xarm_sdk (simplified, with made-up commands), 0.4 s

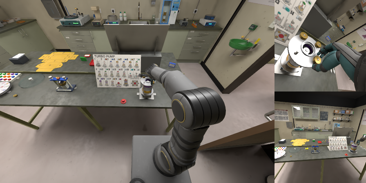R 525 40 198, 4 -2 -100, 91 -41 4, 34, tips 13 16 104, 20 62 105, 5 63 105. Base. Head 0 50. Camera 16 159 687, 64 0 -77, 0 -100 0
arm.set_servo_cartesian([524.9, 39.7, 198.0, 177.5, 0.1, 65.8])
arm.set_gripper_position(360)
arm.move_thumb(12.9, 15.7, 104.4)
arm.move_index(19.7, 62.3, 105.3)
arm.move_middle(5.1, 62.6, 105.3)
base.move(0.0, 0.0, 0.0)
head.move(0.1, 50.0)

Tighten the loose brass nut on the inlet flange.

arm.set_servo_cartesian([525.9, 39.0, 196.9, 177.0, 0.0, 72.8])
arm.set_gripper_position(359)
arm.move_thumb(13.1, 15.3, 104.3)
arm.move_index(19.6, 62.2, 105.4)
arm.move_middle(5.0, 62.7, 105.3)
base.move(-0.1, 0.0, 0.0)
